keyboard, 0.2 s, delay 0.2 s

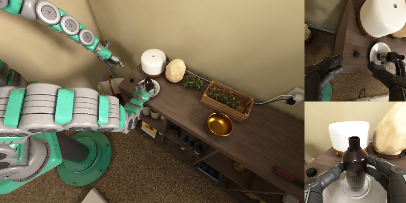R -45 689 535, 29 27 92, 95 0 -30, 41, tips 0 -29 145, 12 29 146, -12 29 147. L -224 606 624, 47 88 11, 80 -37 -47, 49, tips 0 34 146, 12 -33 147, -12 -33 147. Camera 1127, -2 86 51, 100 2 0

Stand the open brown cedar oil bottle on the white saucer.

R> z8 thumb 0 -5 0 index 0 4 0 middle 0 4 0
